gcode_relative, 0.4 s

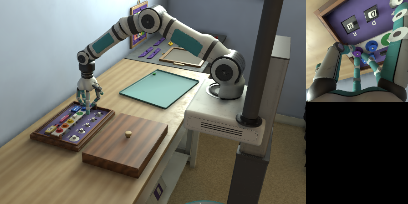R 728 -37 65, 1 1 -100, 98 19 1, 26, tips 0 -21 147, 108 -35 133, 12 17 147, -13 17 147, -108 -35 134. Base. Camera -75 1198 866, 30 -83 -48, -93 -36 4

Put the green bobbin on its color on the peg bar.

G91 G1 X0.2 Y0.1 Z6.9 A0.0 B0.0 C0.0 S26.2
M100 (index) 0.9 0.2 -1.0
M100 (little) -0.2 -0.9 -0.1
